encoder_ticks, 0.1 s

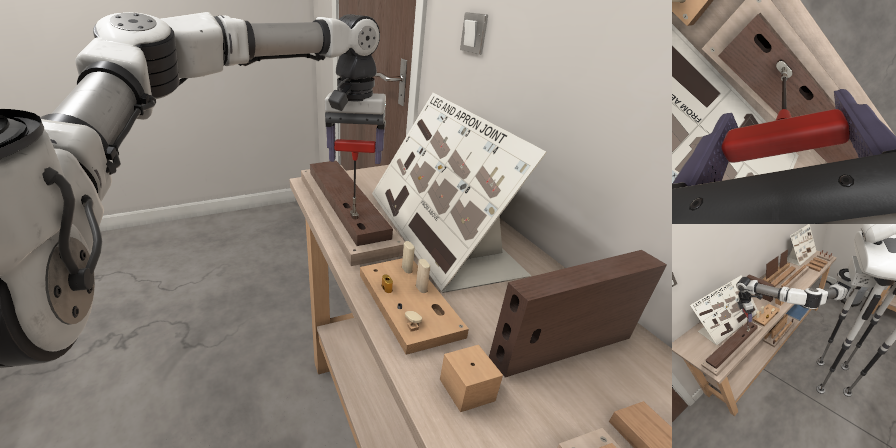R joints -56 106 99 69 72 88 -49, 822 231 200, 0 0 -100, -61 80 0, 83. Torso joints 649. Base. Camera 274 -323 507, 57 64 -52, 74 -67 -2
1409,3259,3174,2835,2863,3044,1494,83,649,0,0,2048

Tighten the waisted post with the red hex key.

1408,3263,3180,2838,2858,3034,1403,70,649,0,0,2048
